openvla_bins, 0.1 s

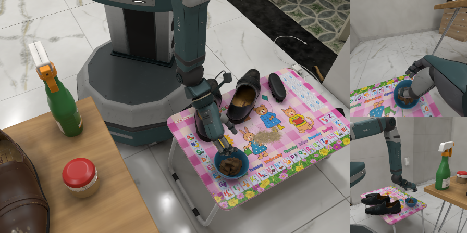R 171 69 903, 66 48 57, -16 84 -52, 43, tips 15 18 124, 21 76 125, 4 76 125. Camera 1202, 0 -60 -80

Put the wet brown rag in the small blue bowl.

127 124 124 128 128 128 116 128 128 128 128 128 128 128 128 128
